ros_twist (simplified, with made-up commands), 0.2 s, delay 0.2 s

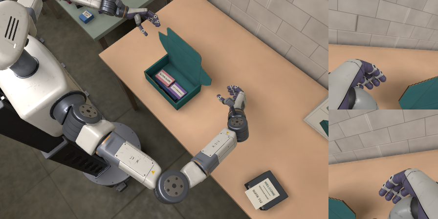R 585 -398 985, 7 80 -59, 100 -9 0, 42, tips 15 19 124, 21 75 125, 4 75 125, -13 76 121, -28 78 109. L 582 88 984, 1 -79 -61, -100 1 -3, 64, tips 15 -7 125, 21 -87 126, 4 -87 125, -12 -87 122, -28 -90 109. Camera 140 -618 1933, 20 33 -92, 75 -66 -7

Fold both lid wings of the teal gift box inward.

right_twist: {linear: {x: 0.000, y: 0.000, z: 0.000}, angular: {x: 0.00, y: 0.00, z: 0.00}}
right_gripper: {position: 0.042}
right_thumb: {thumb_x: 0.000, thumb_y: 0.000, thumb_z: 0.000}
right_index: {index_x: 0.000, index_y: 0.000, index_z: 0.000}
right_middle: {middle_x: 0.000, middle_y: 0.000, middle_z: 0.000}
right_ring: {ring_x: 0.000, ring_y: 0.000, ring_z: 0.000}
right_little: {little_x: 0.000, little_y: 0.000, little_z: 0.000}
left_twist: {linear: {x: 0.002, y: 0.001, z: 0.001}, angular: {x: 0.01, y: -0.02, z: 0.00}}
left_gripper: {position: 0.064}
left_thumb: {thumb_x: 0.000, thumb_y: 0.000, thumb_z: 0.000}
left_index: {index_x: 0.000, index_y: 0.000, index_z: 0.000}
left_middle: {middle_x: 0.000, middle_y: 0.000, middle_z: 0.000}
left_ring: {ring_x: 0.000, ring_y: 0.000, ring_z: 0.000}
left_little: {little_x: 0.000, little_y: 0.000, little_z: 0.000}
